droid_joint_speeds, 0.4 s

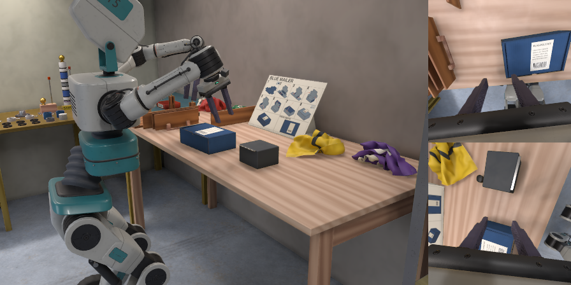R joints 121 25 -103 99 -80 78 -28, 506 -62 180, 34 6 -94, -92 -17 -34, 60. L joints 119 37 -107 69 -61 109 -138, 490 271 209, -21 -3 -98, 18 -98 0, 60. Torso joints 239. Base. Camera -198 -1457 536, 41 87 -29, 90 -43 -2

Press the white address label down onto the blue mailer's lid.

done
